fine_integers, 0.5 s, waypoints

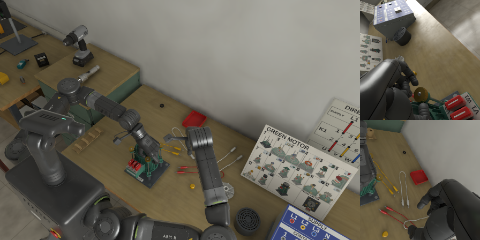R 422 -253 351, 0 1 -100, 82 57 0, 20, tips 15 22 124, 15 71 125, 7 44 74, -10 40 66, -21 39 60. L 368 -86 176, 0 0 -100, 0 100 0, 21, tips 18 -22 106, 17 -72 108, 6 -44 71, -10 -41 62, -22 -40 55. Base. Camera -145 -537 1225, 57 34 -75, 56 -83 5
42235,-25307,35109,-14510,-27846,-88,2039,1546,2221,12405,1524,7128,12549,658,4392,7406,-1005,4024,6612,-2141,3899,5977,36811,-8607,17561,-49,31385,-23,2124,1809,-2179,10574,1657,-7228,10771,630,-4378,7080,-1011,-4083,6154,-2168,-3978,5497,0,0,0

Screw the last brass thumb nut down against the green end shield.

42266,-25262,35116,-14501,-27841,-76,2037,1552,2228,12406,1507,7120,12534,653,4391,7414,-1008,4028,6627,-2118,3899,5978,36982,-8380,17298,-82,31370,-38,2688,1474,-1545,10627,1660,-7112,10758,628,-4361,7449,-1015,-4058,6521,-2104,-3886,5866,11,7,2
